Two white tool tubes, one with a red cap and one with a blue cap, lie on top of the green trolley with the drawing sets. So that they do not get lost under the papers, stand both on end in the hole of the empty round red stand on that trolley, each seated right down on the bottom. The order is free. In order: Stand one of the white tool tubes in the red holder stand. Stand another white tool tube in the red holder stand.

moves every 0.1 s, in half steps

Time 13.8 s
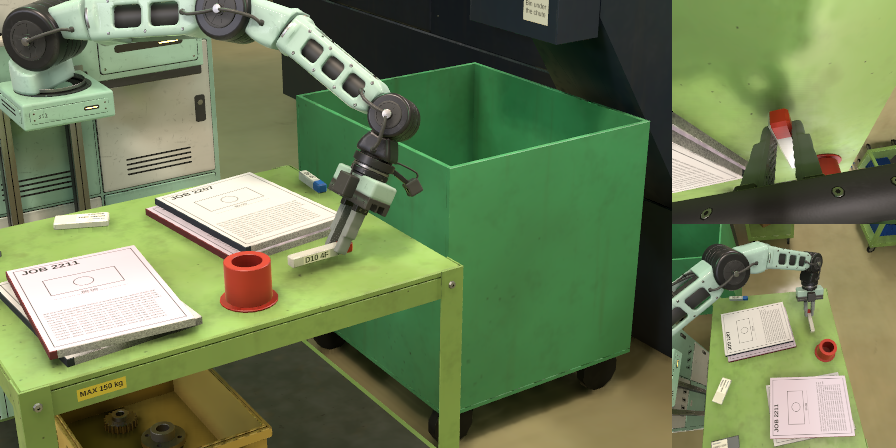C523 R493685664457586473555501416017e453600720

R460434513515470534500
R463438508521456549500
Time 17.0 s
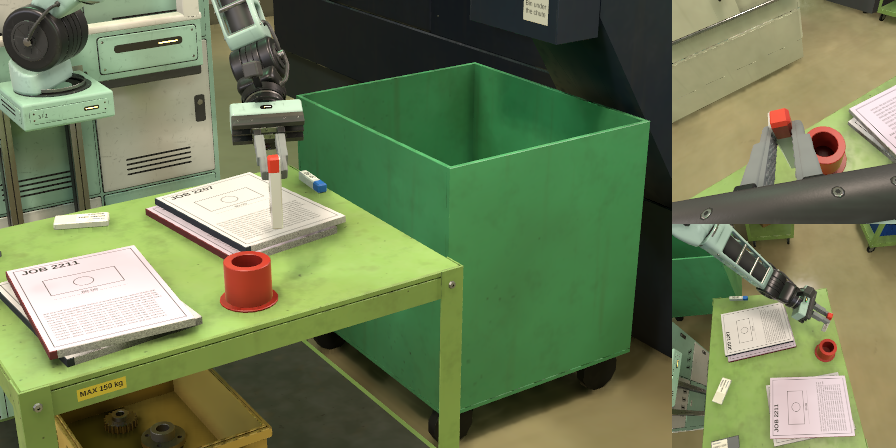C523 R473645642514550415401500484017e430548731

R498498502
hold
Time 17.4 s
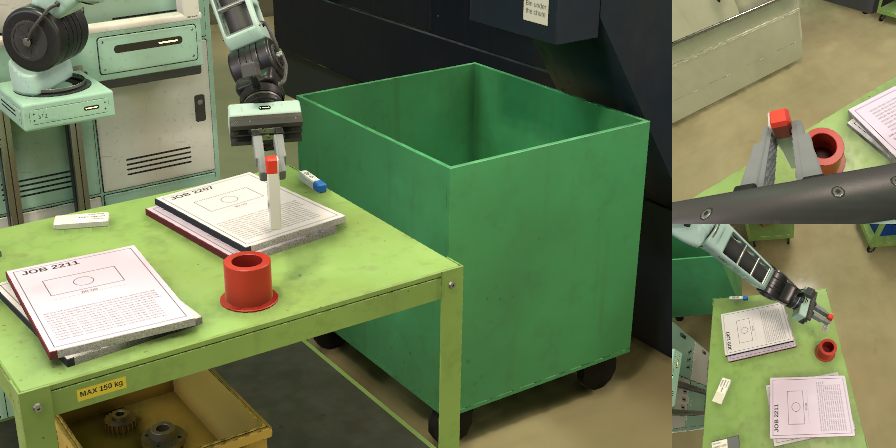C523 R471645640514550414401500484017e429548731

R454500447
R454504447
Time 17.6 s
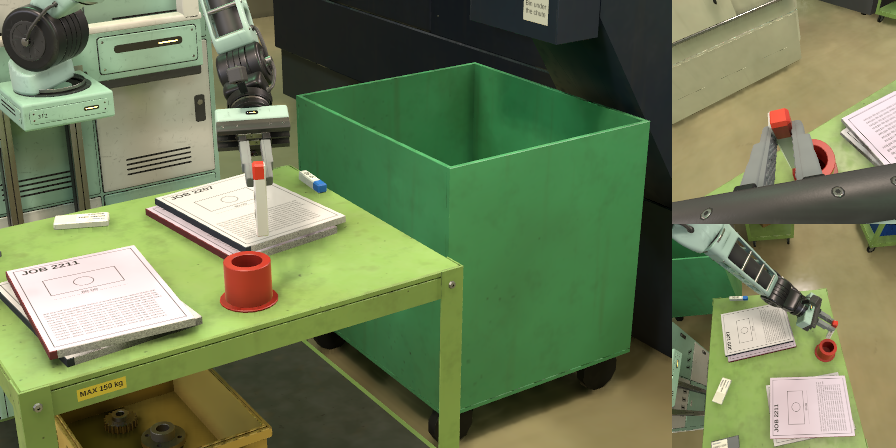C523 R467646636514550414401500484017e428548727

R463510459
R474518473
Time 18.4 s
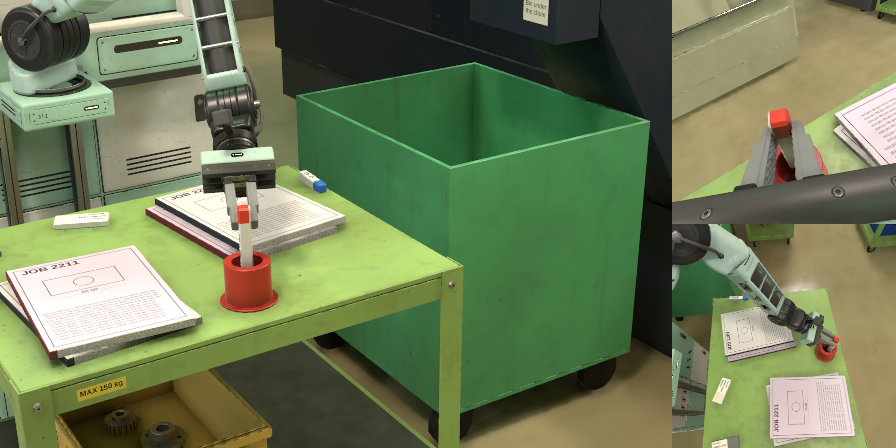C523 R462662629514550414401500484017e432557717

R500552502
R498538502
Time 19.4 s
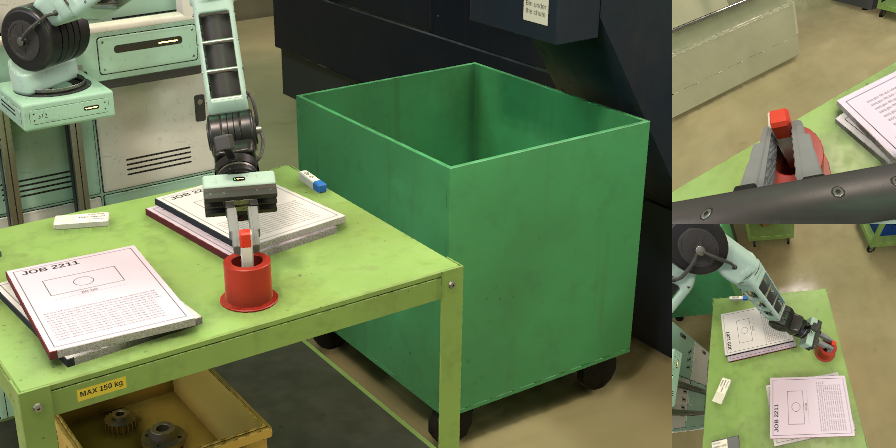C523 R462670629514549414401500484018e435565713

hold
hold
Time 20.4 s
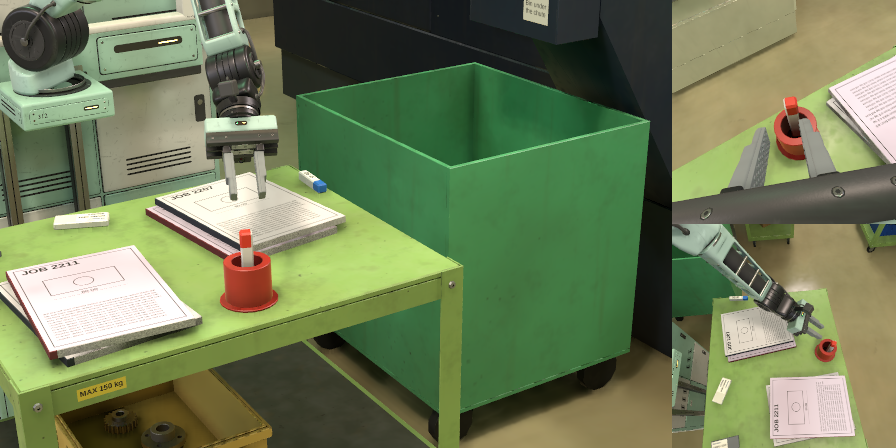C523 R463654646512564424402497482032e426547727

R528484602537494510500e460454531
R531498606539494512500e448462487
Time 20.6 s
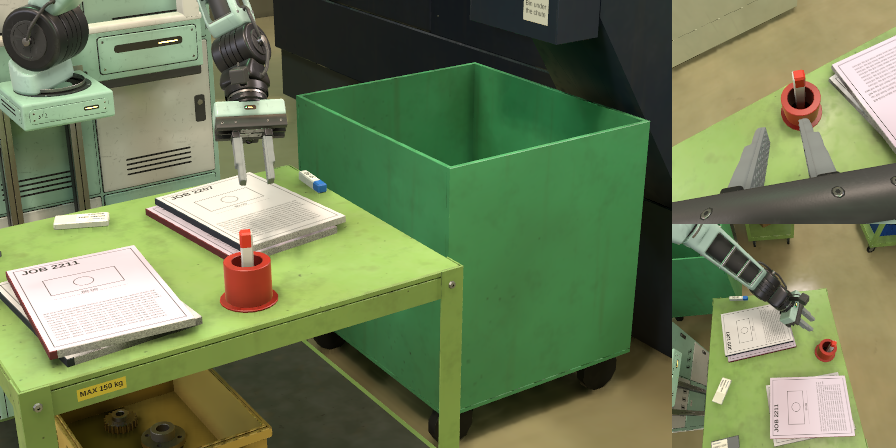C523 R465652656512573433402496479032e423542731

R531508608544494515500e451474461
R536514619550492516500e459488452
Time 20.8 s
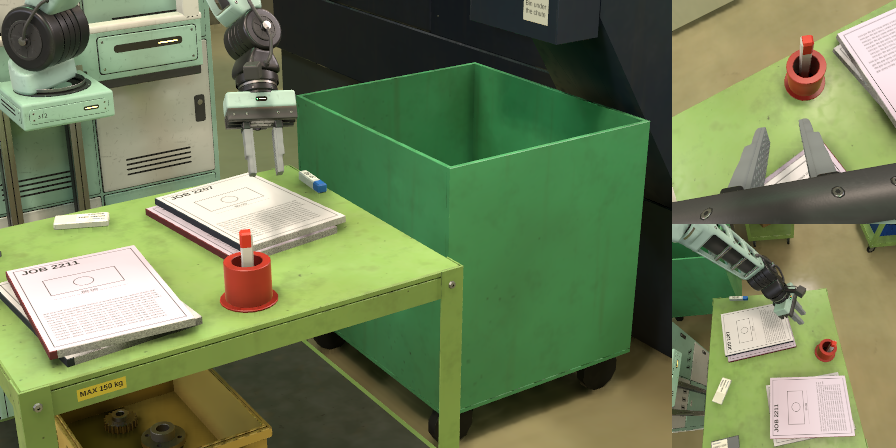C523 R469653667509583445403494476032e418539728

R541516634557490518500e472500447
R544516648563490519500e488516443
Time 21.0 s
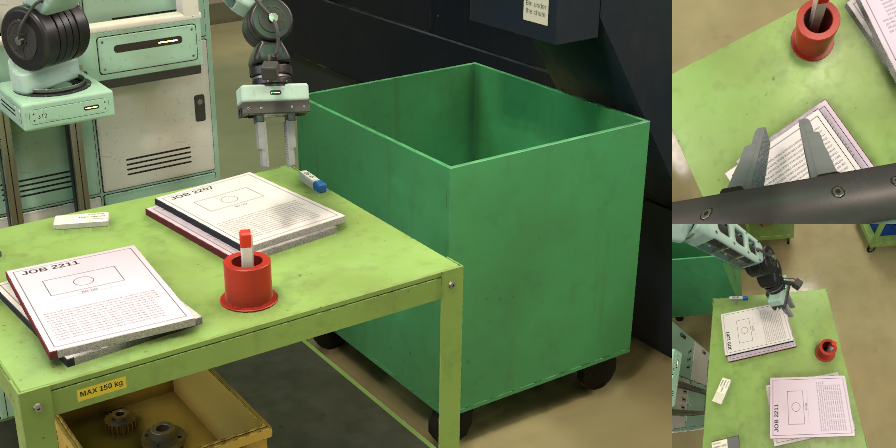C523 R473655680505593463404493472032e415539723

R548516655568488520500e503530440
R546514656568488520500
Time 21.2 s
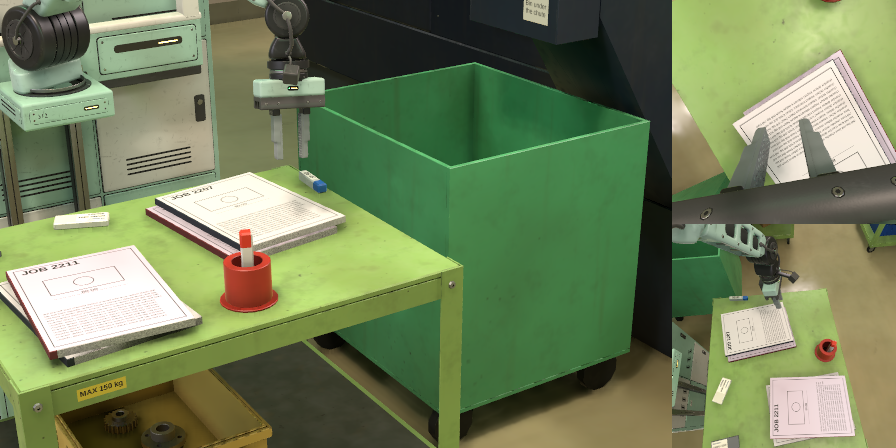C523 R477657696499599485406494466032e415541718

R545510654566490521500
R543512652563490519500
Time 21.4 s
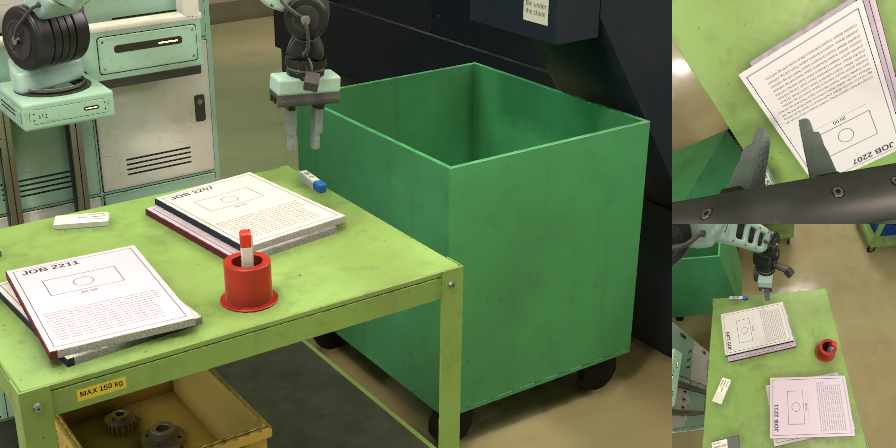C523 R481657707493600501407494463032e418546713

R543520650561490518500
R536538638555492517500
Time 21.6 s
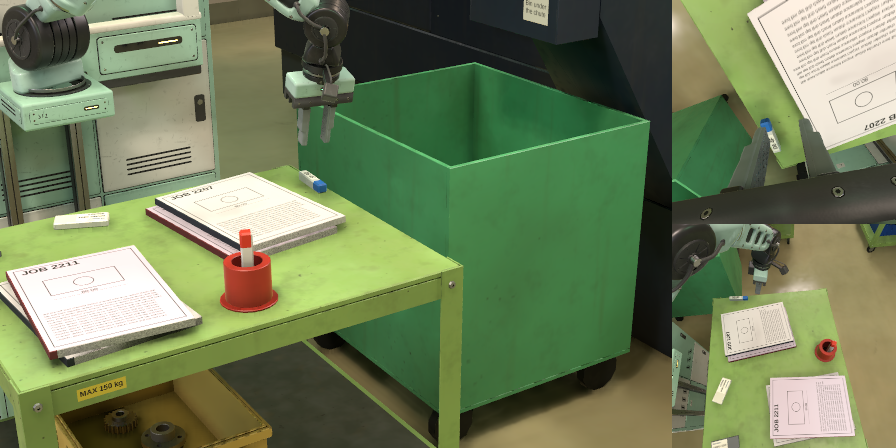C523 R486660726485596525409497458032e423553709

R528566619548494516500
R517578586535494511500
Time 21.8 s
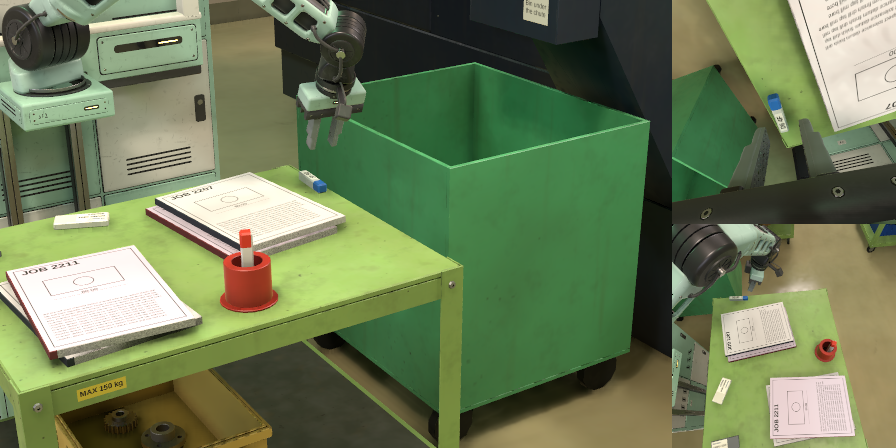C523 R488667736479590539410498456032e429563706

R505572552522496506500
R499546525511500502500
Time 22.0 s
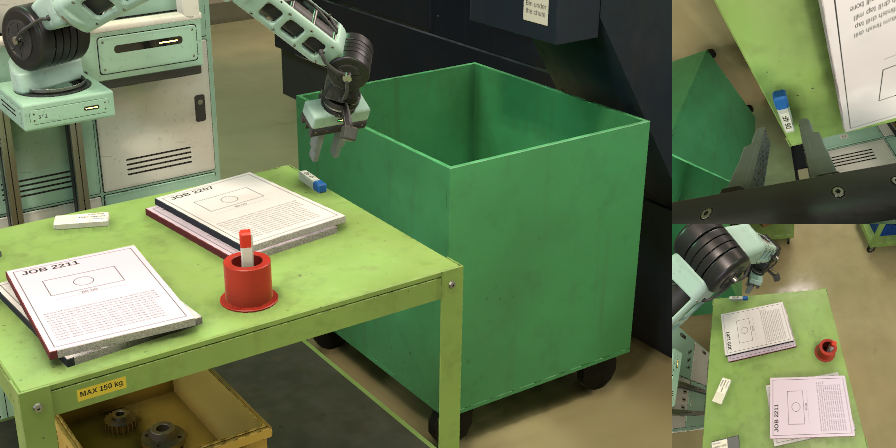C523 R489674741477587544411500454032e434571704

R498524509
hold
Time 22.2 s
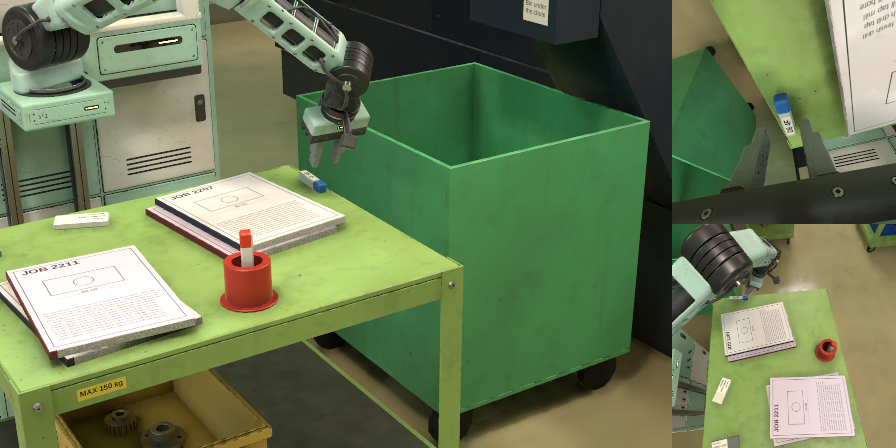C523 R488676741477586545411500455032e435574703

hold
hold
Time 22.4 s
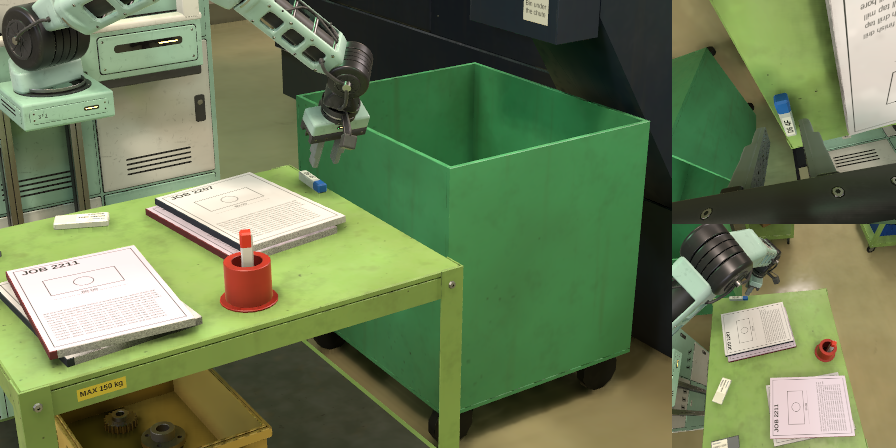C523 R489676741478587545411500455032e435574703

R494520510
R490544519
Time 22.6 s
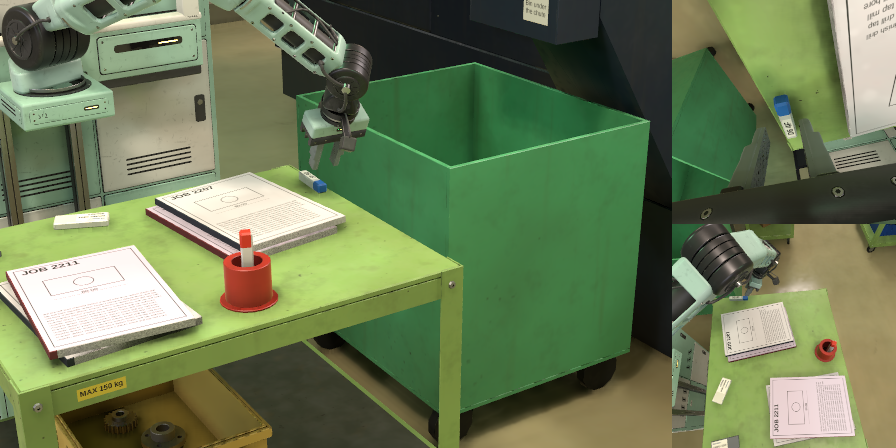C523 R488678742478587545411500455032e435574703

R487558525
R489554525
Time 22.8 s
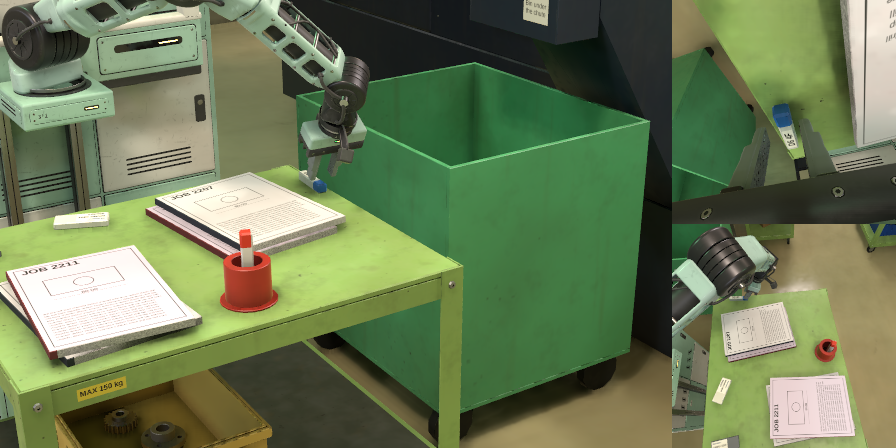C523 R487684744478586545411500455032e437577703

R490544521
R494532511
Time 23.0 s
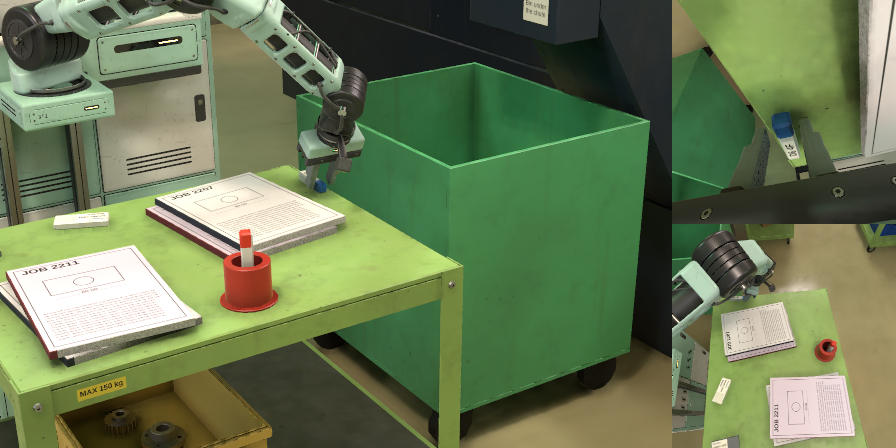C523 R486689746477586545411500455032e438580703

R495518505
hold
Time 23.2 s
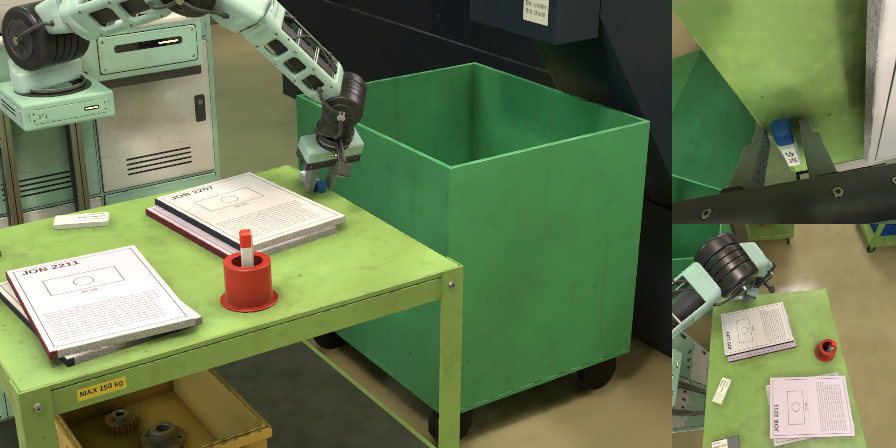C523 R486690747478587545411500455032e439581703

hold
hold
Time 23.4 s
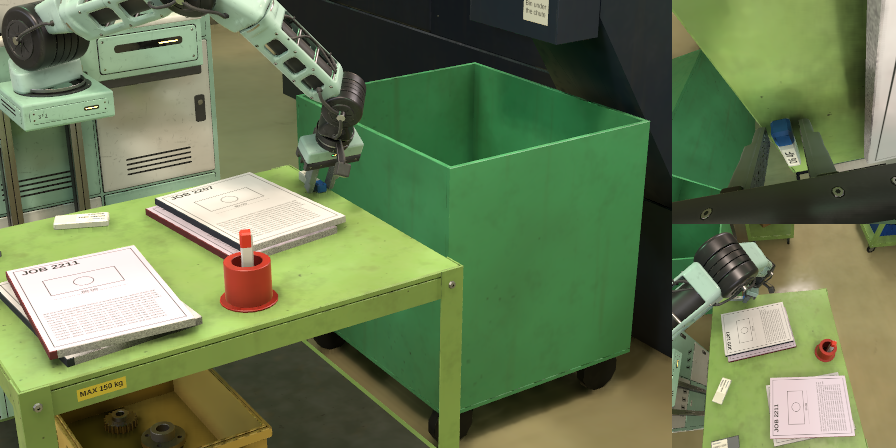C523 R486690747478587545411500455032e439581703

R500498502500498500468
hold
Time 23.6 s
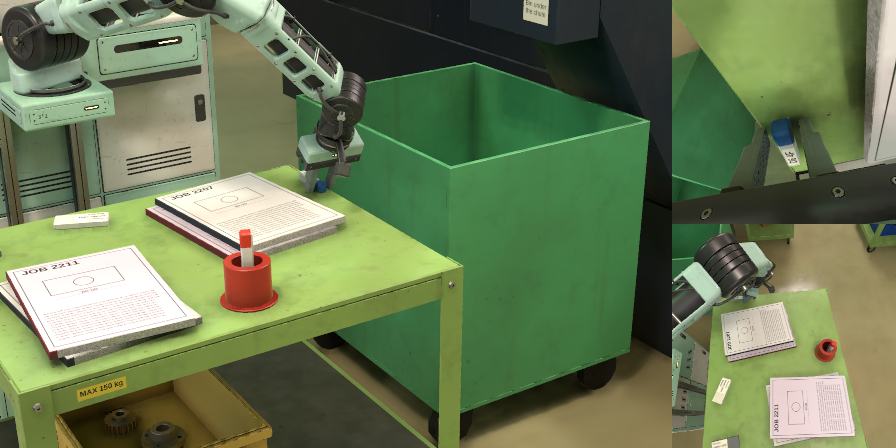C523 R486690746477587545411500455032e439581703

hold
hold
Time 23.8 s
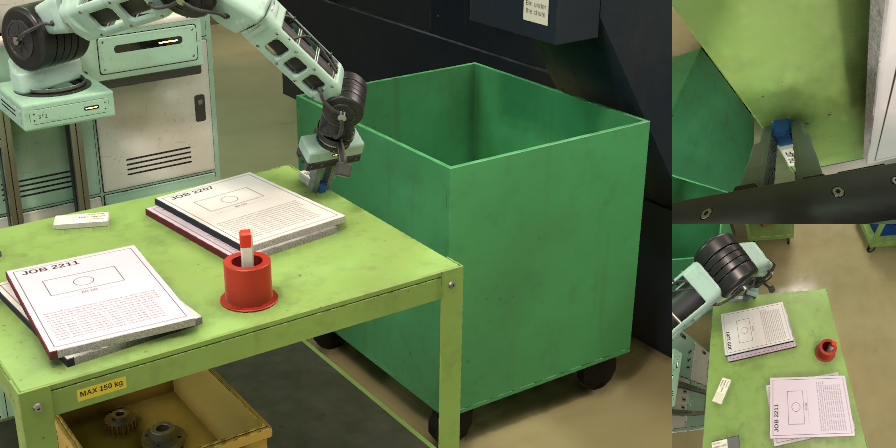C523 R486690747477587545411500454017e439582703

hold
hold
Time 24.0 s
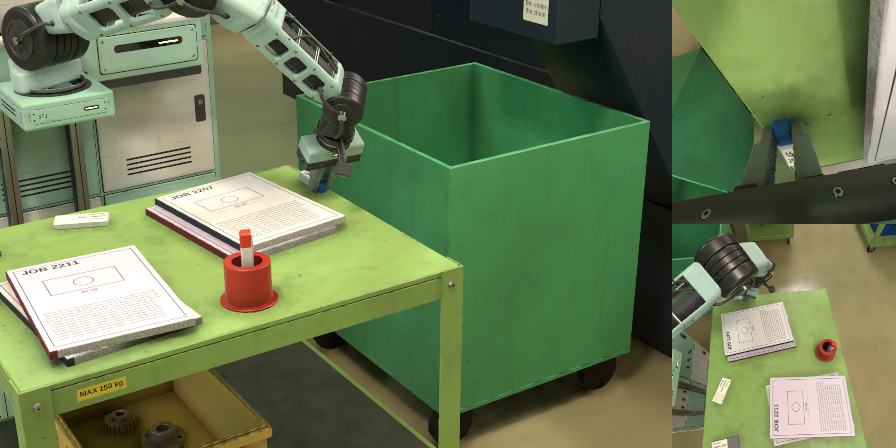C523 R486690747477586545411500454017e439582703

hold
hold
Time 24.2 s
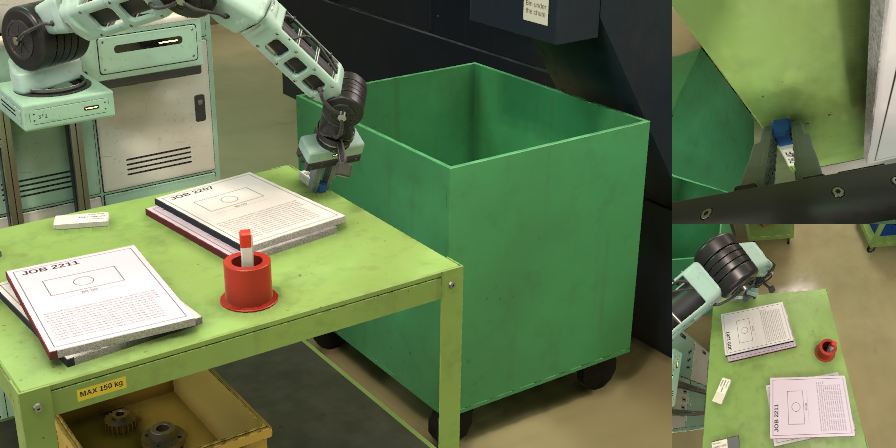C523 R486690747477586545411500454017e439582703

R498474500
R498444500496502499500
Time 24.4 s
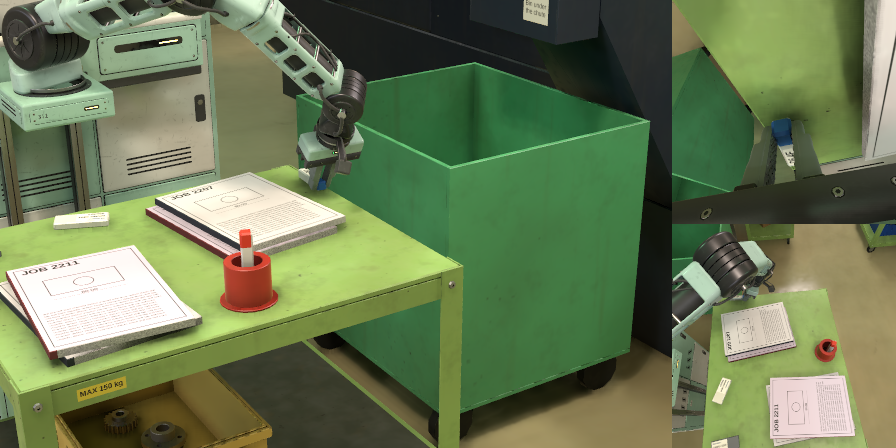C523 R486689747477586545411500454017e439581703

R501408494485504495500e474412530
R499390486474504491500e462386551
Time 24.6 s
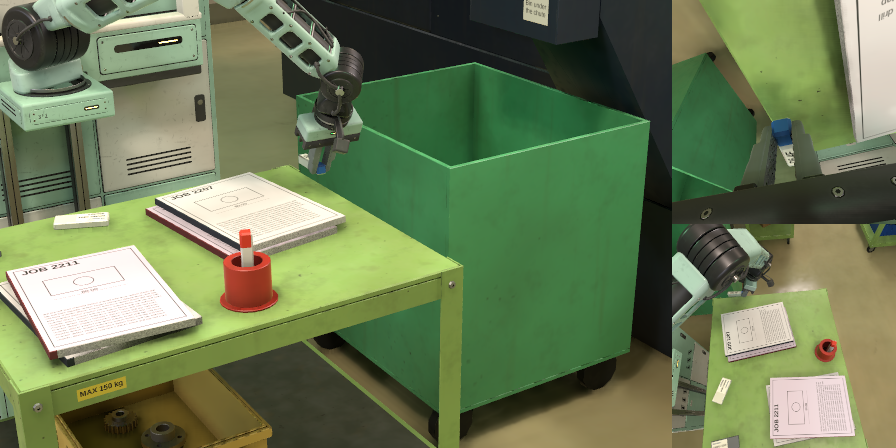C523 R486678746480590539410499456017e436573706

R496380462461506488500e448372564
R491386439452506488500e437378569
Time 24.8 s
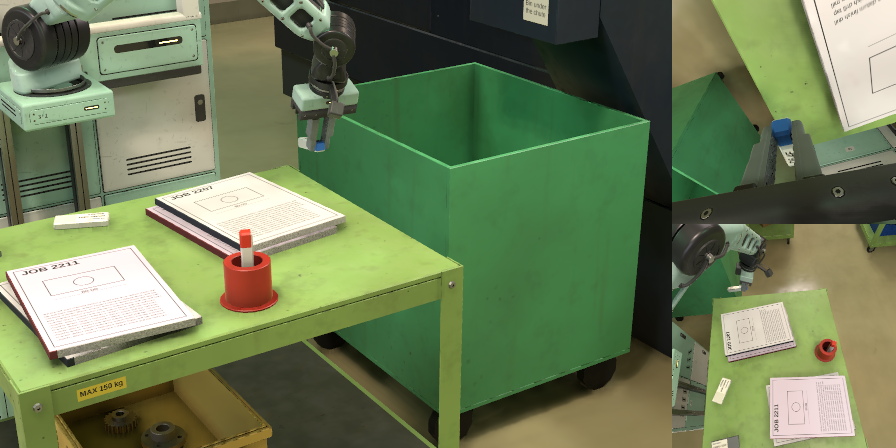C523 R486669742484594530410498458017e431559712

R489404408448508485500e437394569
R483424385443510482500e439412566
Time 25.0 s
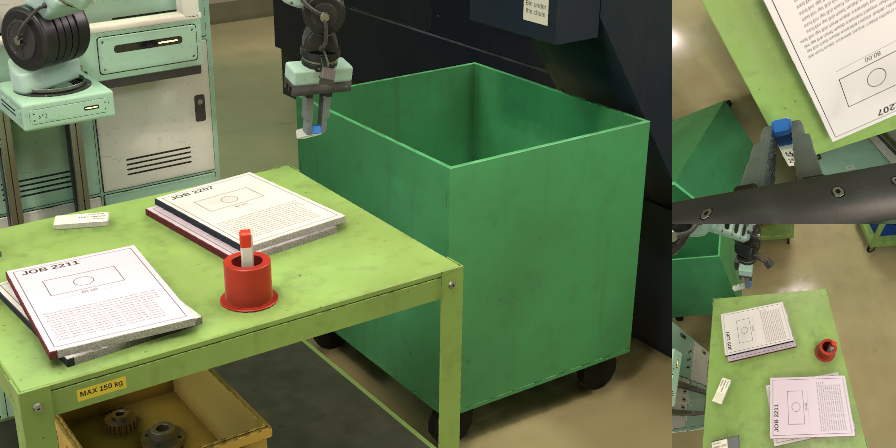C523 R484657731491599509408495462017e424548719

R480448367439510480500
R480464357435510481500
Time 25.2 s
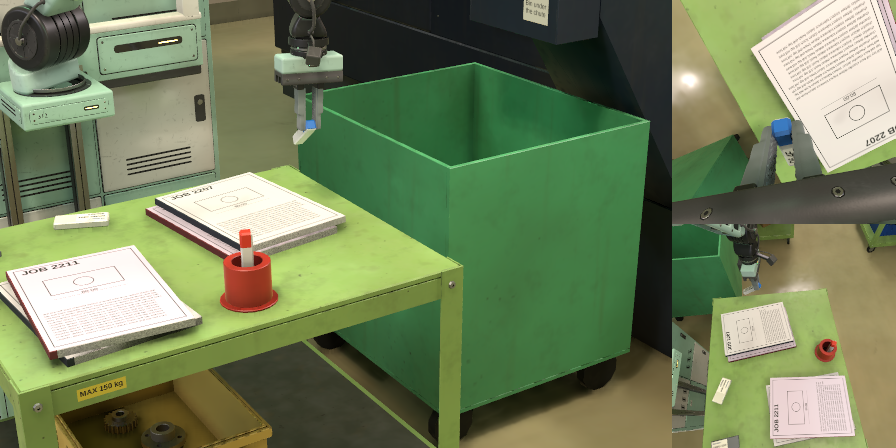C523 R482652717499599487406494466017e418541725

R479482355435510481500
R479490353435510481500
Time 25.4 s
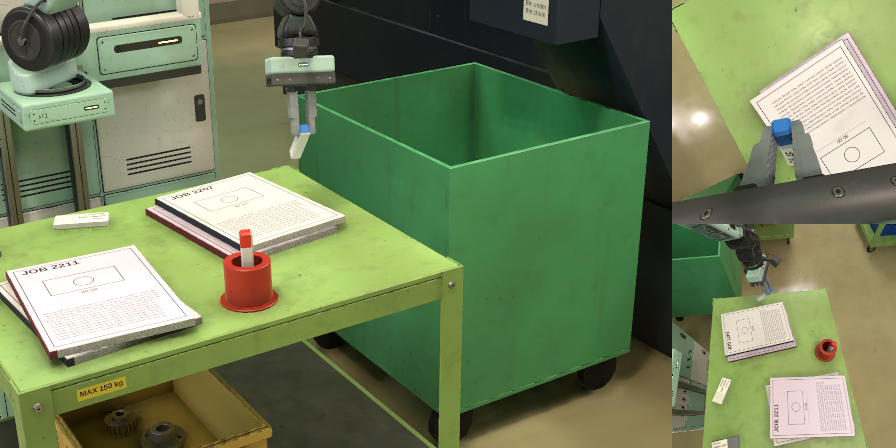C523 R480651702504594466404494471017e416538730

R477494354434510479500
R477494354437510481500
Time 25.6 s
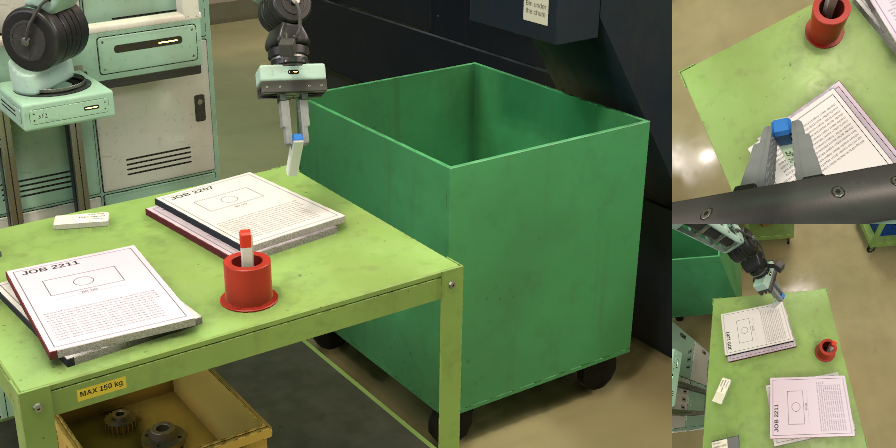C523 R478650687509584446403495476017e418537735

R475494356441510482500
R475494356443508484500
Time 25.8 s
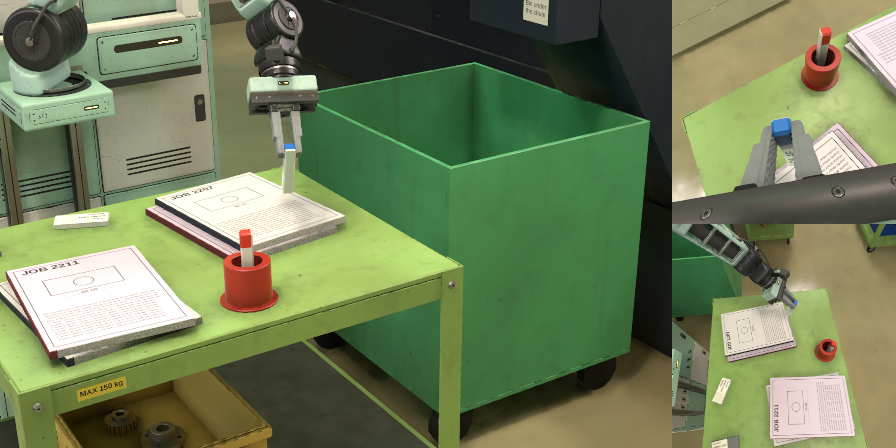C523 R476649672511571430402497480017e422540739

R477494364450506484500e555546498
R477496376458506486500
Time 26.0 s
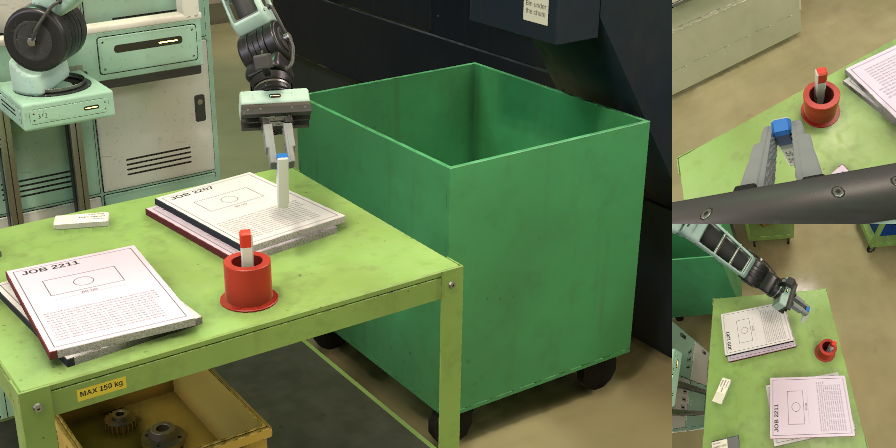C523 R474649659513558419401499483017e427544740

R481498402474504491500
R486500434487502497500
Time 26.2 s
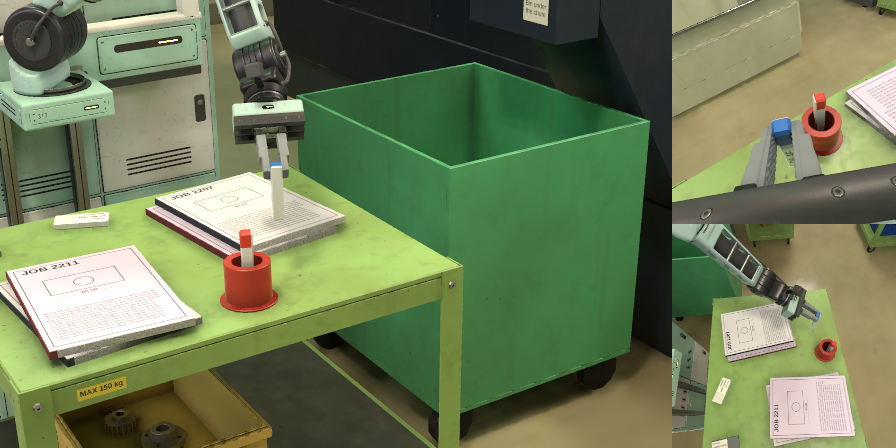C523 R472649650514551415401500484017e431548736

R492498465
hold
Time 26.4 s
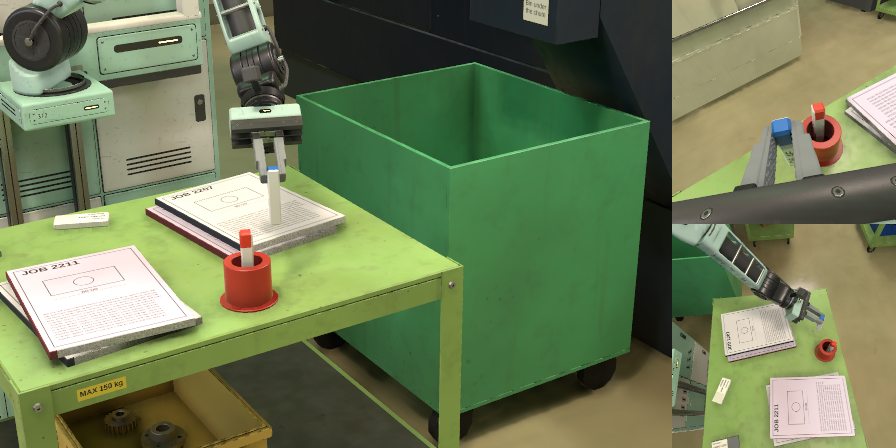C523 R472648647513550415401500485017e431549734

hold
R498500502
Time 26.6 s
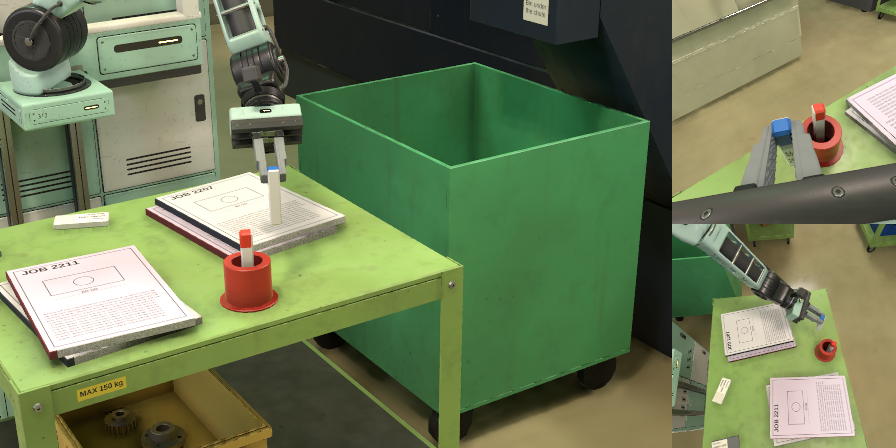C523 R472648647513550415401500485017e431549734

hold
R487500488
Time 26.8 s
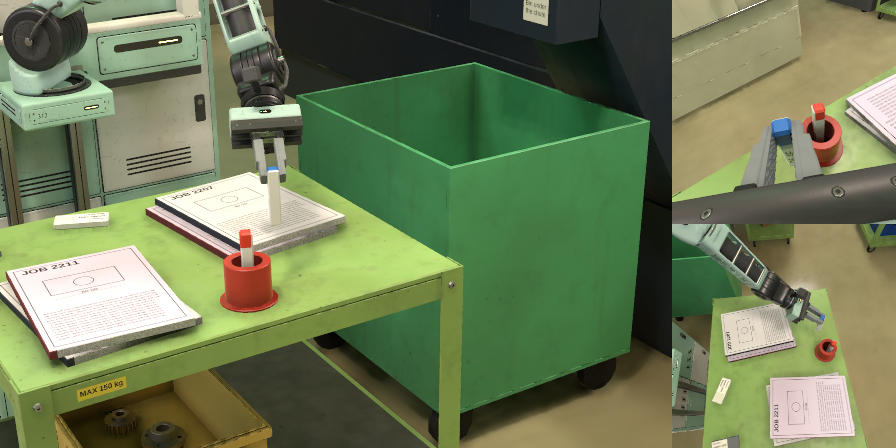C523 R472649647513550415401500485017e431549734

R468498464
R454500447
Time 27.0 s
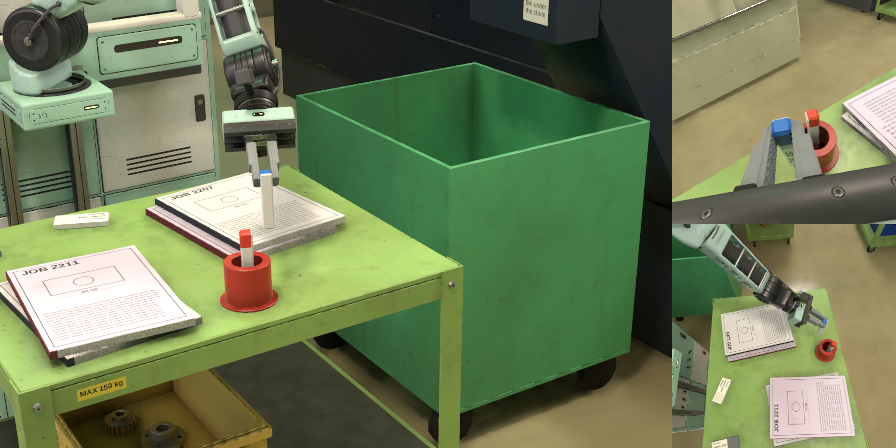C523 R468649642513550415401500485017e431549732

R454502447
R463508459
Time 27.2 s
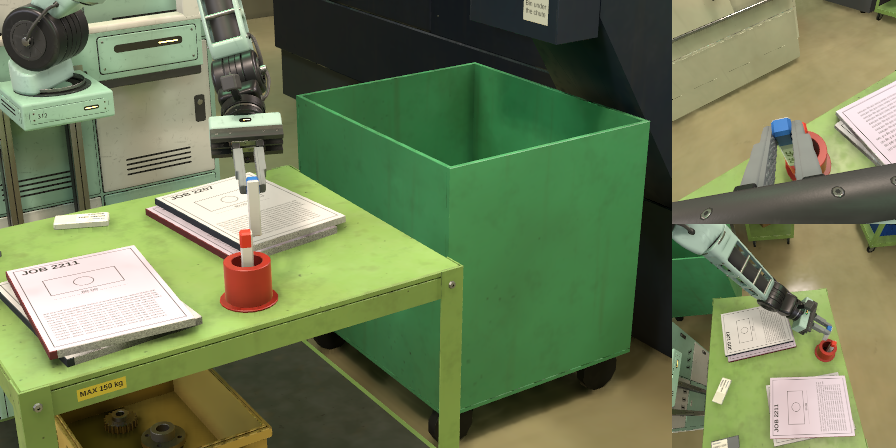C523 R464649637513550415401500484017e429549728

R474516473
R484524485
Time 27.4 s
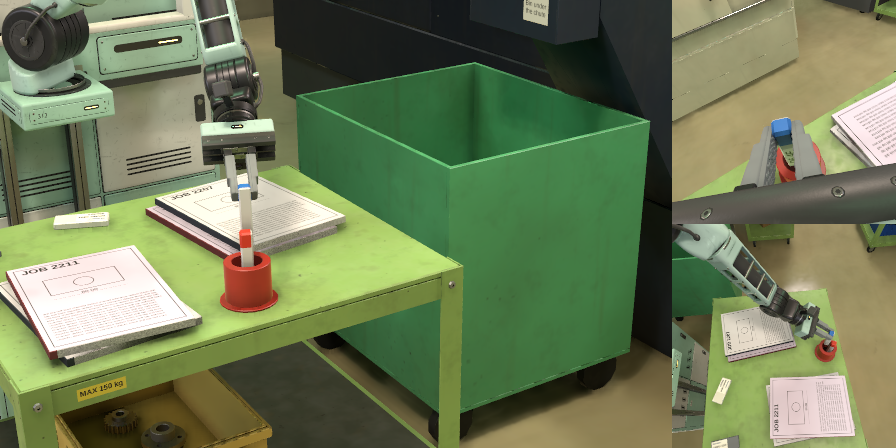C523 R462651634513550415401500485017e429550725

R495532495
R498540500
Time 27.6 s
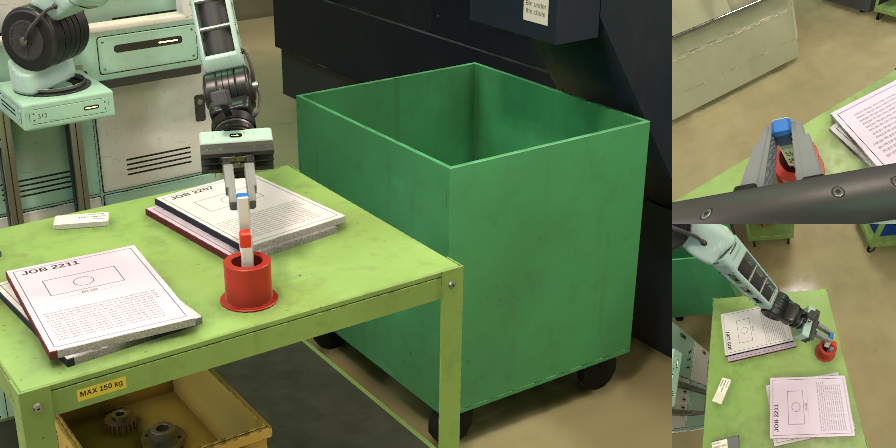C523 R461655633513550415401500484017e430552723

R500554502
R500560502
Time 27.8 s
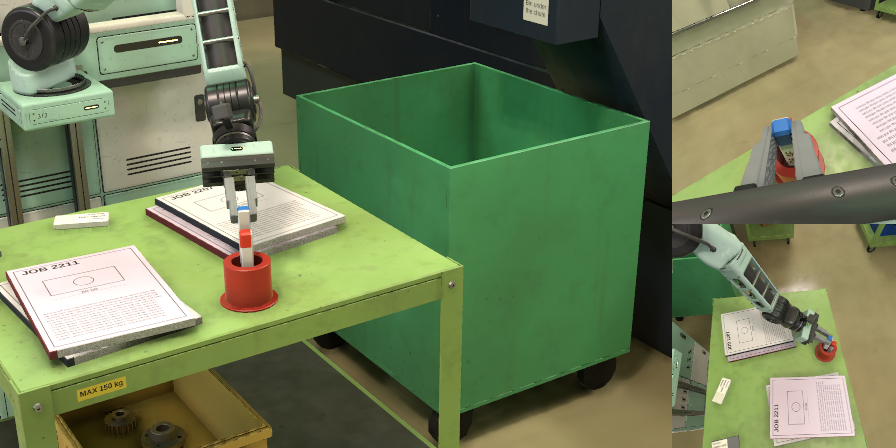C523 R461661633513550415401500485017e432556721

R500562502
R498552502
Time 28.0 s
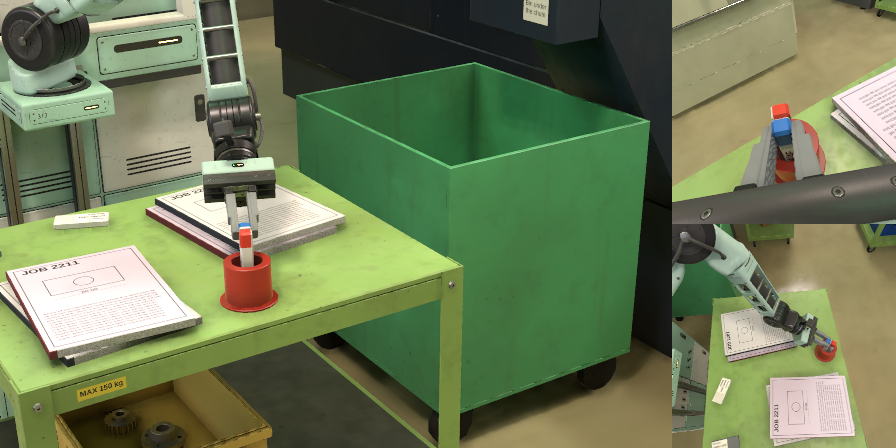C523 R461666633513550415401500485017e435561719

R498538502
R498524502
